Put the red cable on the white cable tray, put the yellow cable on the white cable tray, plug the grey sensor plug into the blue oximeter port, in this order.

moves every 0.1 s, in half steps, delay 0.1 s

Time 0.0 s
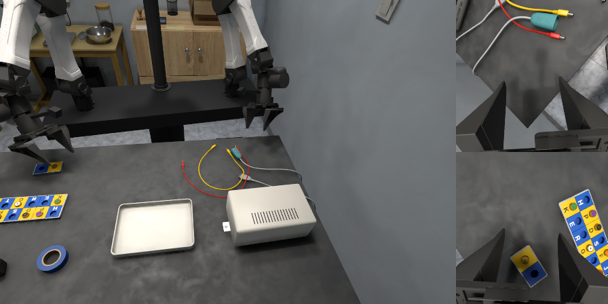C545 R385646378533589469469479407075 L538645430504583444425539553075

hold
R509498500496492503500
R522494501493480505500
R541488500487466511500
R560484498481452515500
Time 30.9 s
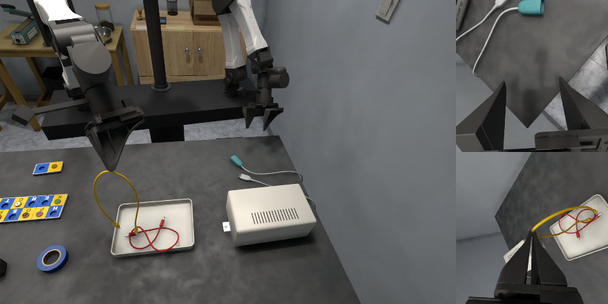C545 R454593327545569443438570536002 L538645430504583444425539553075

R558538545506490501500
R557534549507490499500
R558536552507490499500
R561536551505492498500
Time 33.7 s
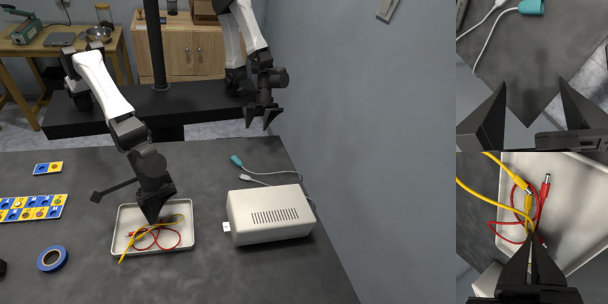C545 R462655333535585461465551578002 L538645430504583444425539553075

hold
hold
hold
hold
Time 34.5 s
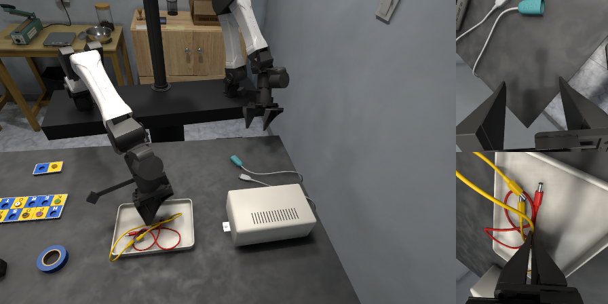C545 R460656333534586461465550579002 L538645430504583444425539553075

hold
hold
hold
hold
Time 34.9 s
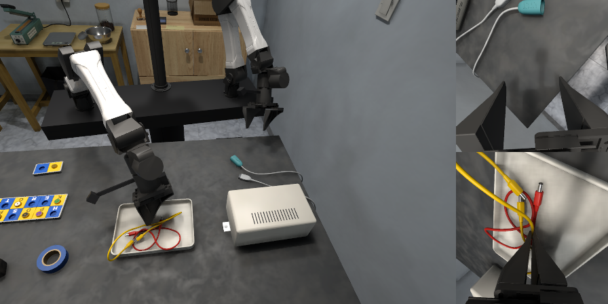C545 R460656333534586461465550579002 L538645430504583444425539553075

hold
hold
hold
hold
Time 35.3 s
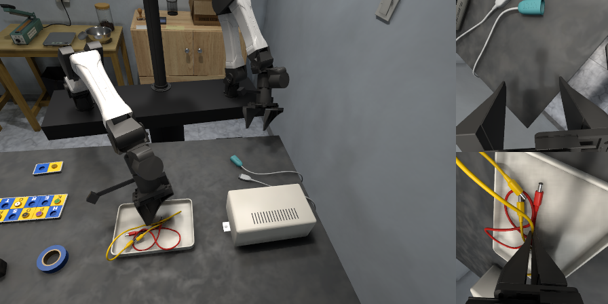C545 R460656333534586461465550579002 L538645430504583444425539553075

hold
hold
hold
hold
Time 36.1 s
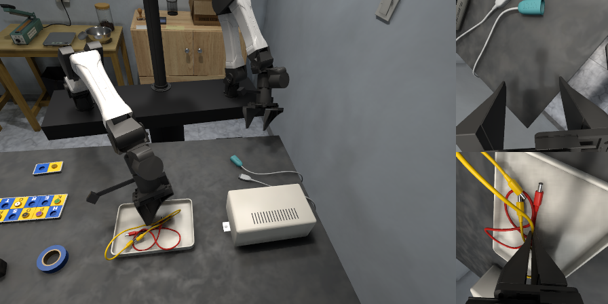C545 R460656333534586461465550579002 L538645430504583444425539553075

hold
hold
hold
hold
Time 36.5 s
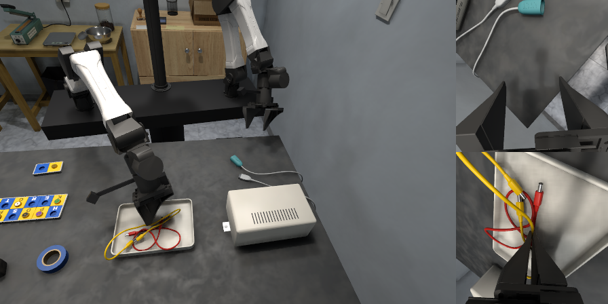C545 R460656333534586461465550579002 L538645430504583444425539553075

hold
hold
hold
hold
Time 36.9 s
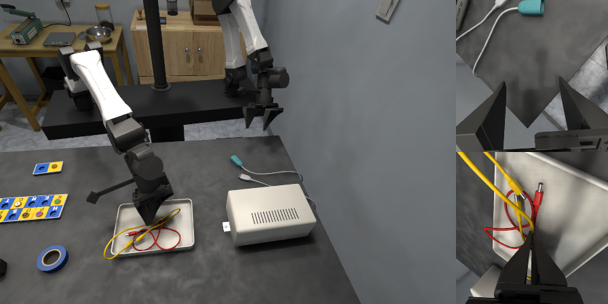C545 R460656333534586461465550579002 L538645430504583444425539553075

hold
hold
hold
hold
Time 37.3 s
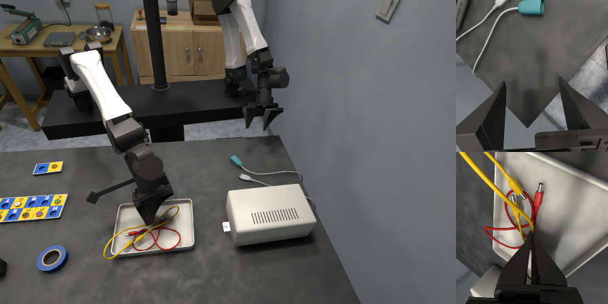C545 R460656333534586461465550579002 L538645430504583444425539553075

hold
hold
hold
hold
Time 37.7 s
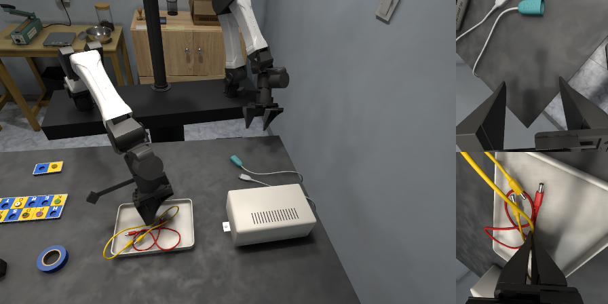C545 R460656333534586461465550579002 L538645430504583444425539553075

R511498508 L499498497500512496500
R525496516 L498496492503524490500
R533496518 L496492486505540482500
R535500519 L499490486505550478500
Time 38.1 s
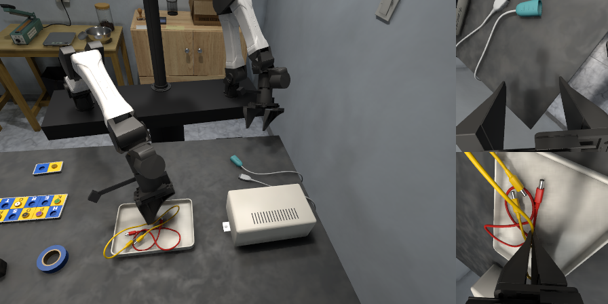C545 R462655334534586461465550579002 L538645429503583444430541558075

R533504518 L497490485506556476500
R530504516502500501528 L495490484506560476500
R521502511 L493488483505560478500
L494488481505560478500
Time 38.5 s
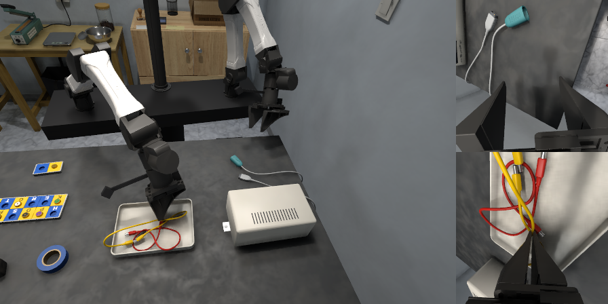C545 R468655337534586461465550579002 L538643426497585448460547579075

L494490481503560477500
R497498501502500501522 L493494480503560477500
R488484500506500506500 L493496480503560479500
R479466505512500511518 L493496480503562479500
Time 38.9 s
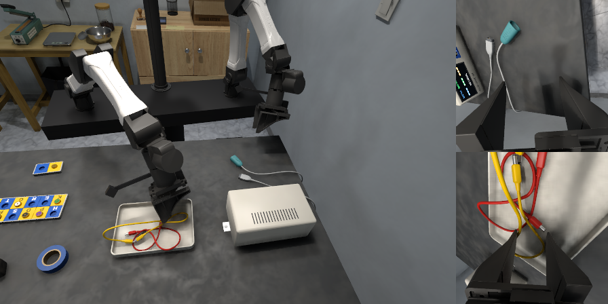C545 R470655338534586462465549580052 L537641422490587452500548588075

R470446509516500513500 L495496479500562479500
R467436514516502513500 L496496478500562479500
R473428524515506506500 L497496476500562479500
R482426533515510494500 L497498476499562481500
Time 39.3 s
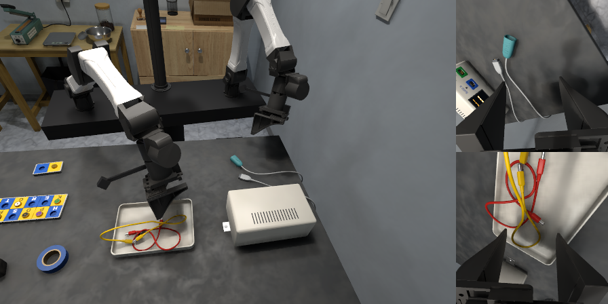C545 R465646339528591469462540583070 L536640418484589458540545580075

R496440537517520477500 L498500478498562483500
R511458538518530462500 L498500478498562483500
R519476536522536455500 L499500477498564483500
R523486533523538453500 L499500477497564485500
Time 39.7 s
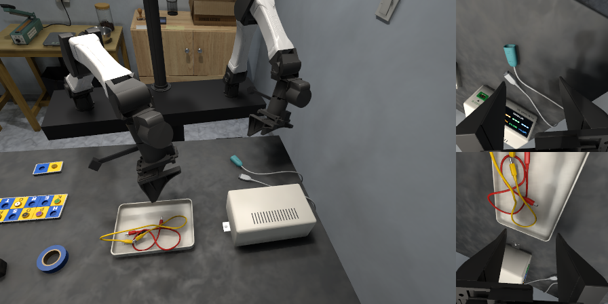C545 R464635345535590475476534591070 L535640414479591464573539556075

R526488532525536454500 L498502474496564486500
R526490532527534455500 L498502474495562488500
R526490532529532454500 L498502474495562488500
R526492532532530454500 L498502474493564487500
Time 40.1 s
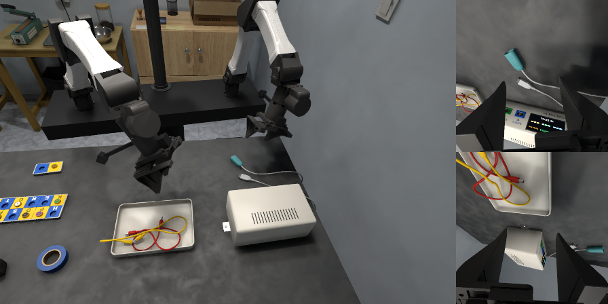C545 R468633351555581478507522597070 L535640409475592471592532521075

R526492532536528454500 L500504475492564489500
R526492532538526455500 L500506475493564492500
R528492533542522457500 L498508474493564492500
R528490533543518458500 L499508472492564493500
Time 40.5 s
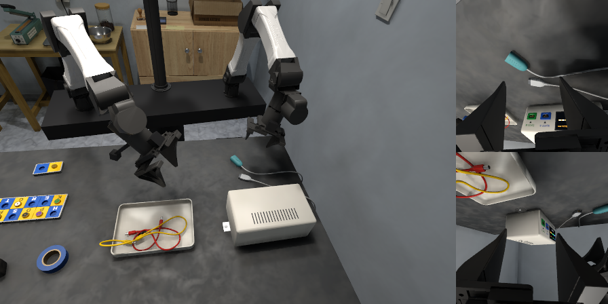C545 R473632357573566483528494596070 L535641404471593478595525481075

R528490533545514459500 L500510470490564493500
R528488531547512460500 L500510470491564495500
R529488530551508461500 L500512470491564495500
R530488528552504462500 L498512470490564497493
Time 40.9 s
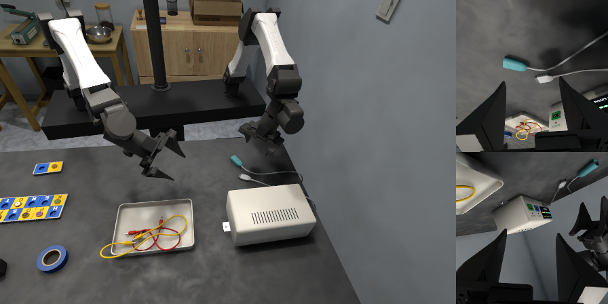C545 R478630363587549491532459586070 L535642399468594485580519443075

R530490528555500466500 L497512469489564499500
R531490531556496469500 L498512467489564499487
R533490532557490474500 L498514467489564499500
R531492531558486477497 L498516467488564500491
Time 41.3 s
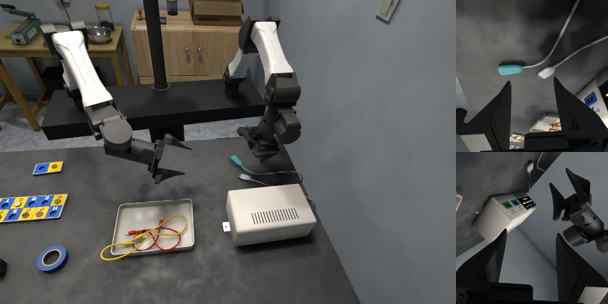C545 R484628368596529503520427566070 L535645393465593493550513414060

R530492528558482481500 L499516468488564500500
R531494526558478486497 L499516468487564502492
R532494524556474489500 L501514469489562503500
R530496521551474494497 L501514469490558501497
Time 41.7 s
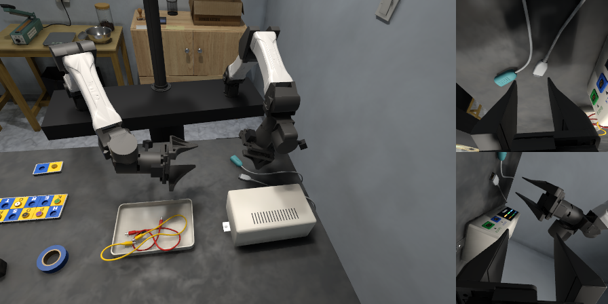C545 R490626374597512521504406535064 L535647387463593501511505401043

R524496515540478497500 L502512476493544501500
R517498511528484499497 L498508483496530500500
R510500507516490500500 L498504492497516501500
R504500505507496499497
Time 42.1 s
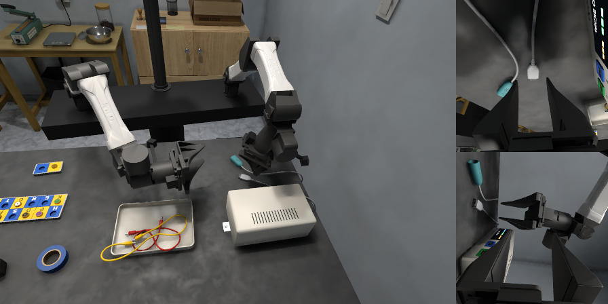C545 R495625376593501536498400508058 L535650382464593507481500402040

hold
R501500503500498500497
hold
R500502500500500500497
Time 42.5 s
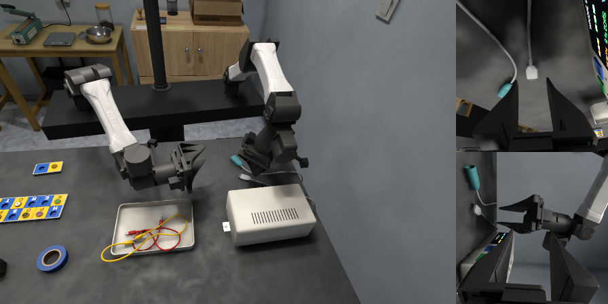C545 R496625377593499538497400505052 L535650381464593507478499402040

hold
R501502503500500500497
hold
R500502500500500500497
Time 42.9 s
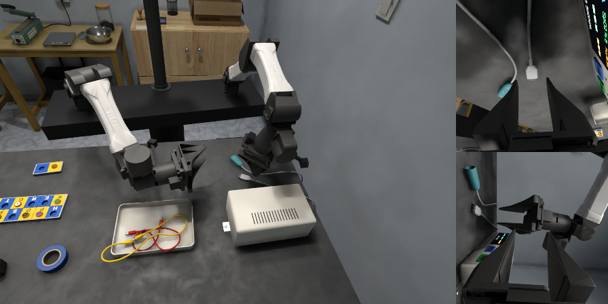C545 R496625377593499538497400505046 L535650381464593507479499402040

hold
R500500500500500500497
hold
R502502501500500500497
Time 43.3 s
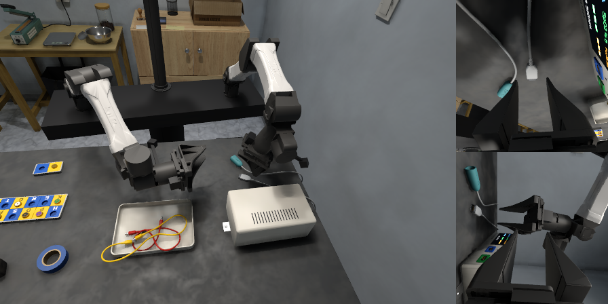C545 R495625377593499538497400505040 L535650381464593507479499402040

R494502494497504501500
R479504480492516502497
R462508466483528507500
R443510446474540511500
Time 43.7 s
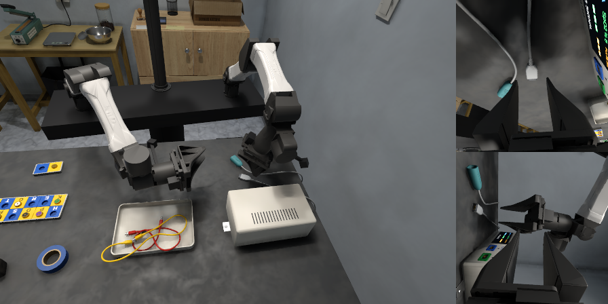C545 R494626376594501534498400507034 L535650381464593507478499402040

R432512433467546514500
R425514428464548519500
R423516424463546526500
R424518422464544533500
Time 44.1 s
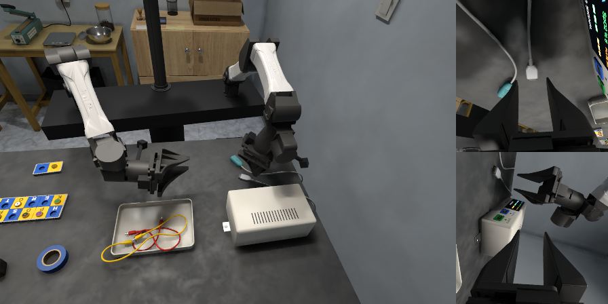C545 R483628364599513506511404525034 L535650381464593507479499402040

R427520421466540538500
R426522423465534543500
R424524422467530548500
R424526422470526552500
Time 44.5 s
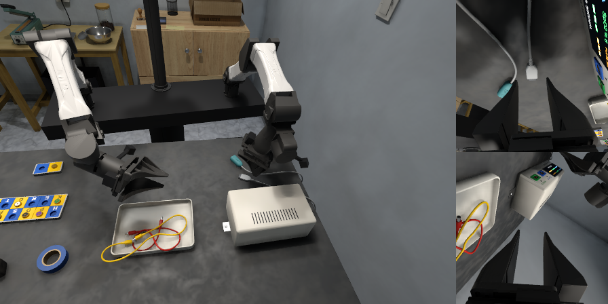C545 R469632350591533475541418540034 L535650381464593507478499402040

R425526420472522555500
R429526421476516557500
R432524420479512559500
R433528418483508561500
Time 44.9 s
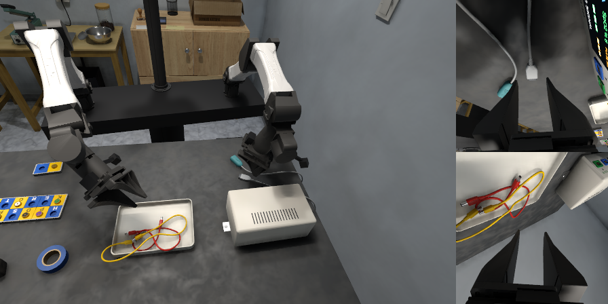C545 R455636335571555455571445545034 L535650381464593507478499402040

R433532418484506562497
R432534420489502562500
R440530431492500557500
R453522447494500545500
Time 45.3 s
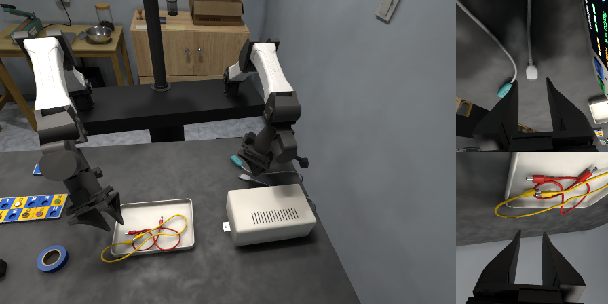C545 R443642319543572446587482545031 L535650381464593507478499402040

R468516467497500530500
hold
R494504494
hold
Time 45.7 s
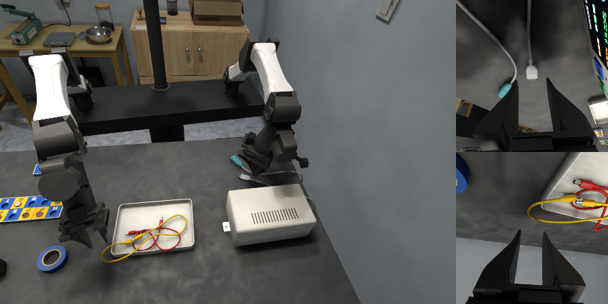C545 R437645312526578444589503546031 L535650381464593507478499402040

hold
R499522493501500503497
R499544486
R501552485501500503497
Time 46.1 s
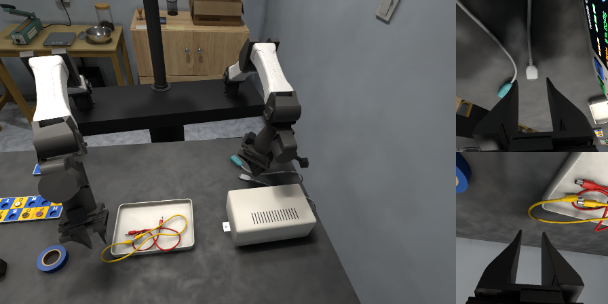C545 R437646311526579444589503546028 L535650381464593507478499402040

R503548486
R503540486502500501497
R503532486
R501520489499500502497
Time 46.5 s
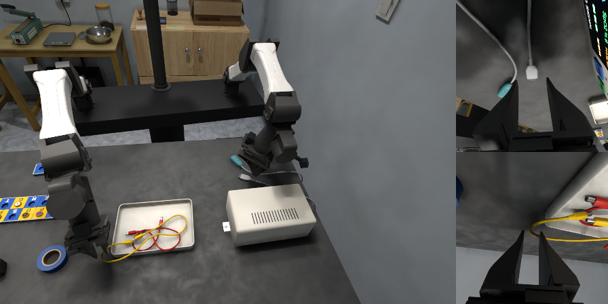C545 R437655309525579445589503545022 L535650381464593507478499402040

hold
R498504499500500500497
hold
R500504500500500500497
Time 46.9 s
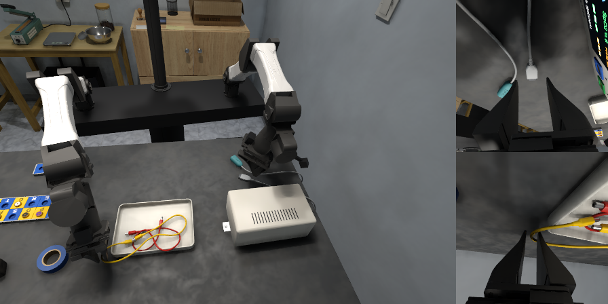C545 R437657308525579444589504545016 L535650381464593507478499402040

hold
R498504499500500500497
hold
R500502500500500500497
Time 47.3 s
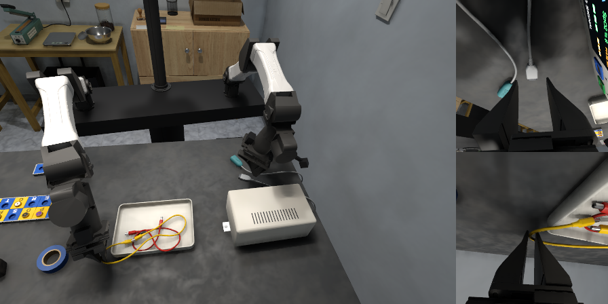C545 R437657308525579444589504545010 L535650381464593507478499402040

hold
R498500499500500500497
R500500500
hold
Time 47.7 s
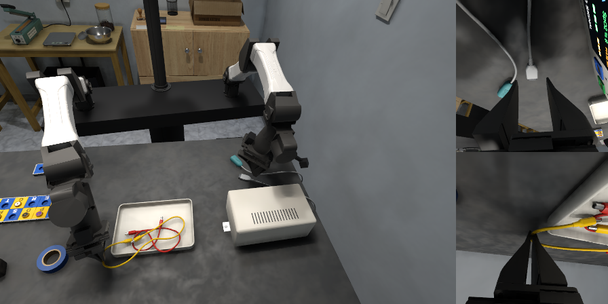C545 R437657308525579444589503545003 L535650381464593507478499402040

R499500502502502501500
R500492512504510500500
R499482522508522498506
R499474540515536494500
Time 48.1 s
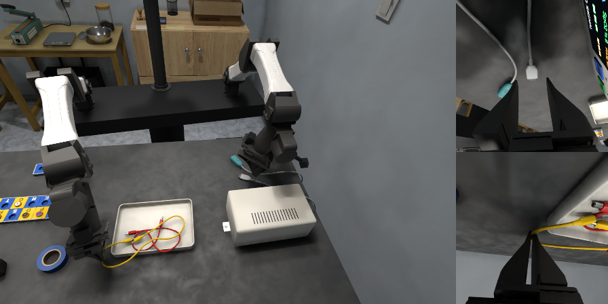C545 R438657308524580445590503544003 L535650382464593507478499402040

R500470555520544493506
R505478566521546491500
R509490571519544490500
R512500575516542491500
